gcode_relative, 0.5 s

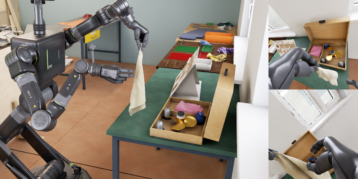R 543 -104 1116, 64 75 -19, 76 -65 0, 35, tips 15 22 125, 23 72 125, 6 72 125, -10 40 66, -21 39 60. L 575 -8 1211, 6 -20 -98, -80 -60 7, 0, tips 16 -43 125, 26 -50 126, 8 -49 125, -10 -43 56, -22 -42 51. Base. Camera 930 -1431 1556, -24 90 -36, 96 27 2

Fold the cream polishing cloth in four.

T1 G91 G1 X-6.0 Y-7.5 Z-2.4 A-0.4 B0.5 C6.0 S34.3
T2 G91 G1 X-3.1 Y3.3 Z-0.2 A1.0 B-2.0 C-13.0 S0.0
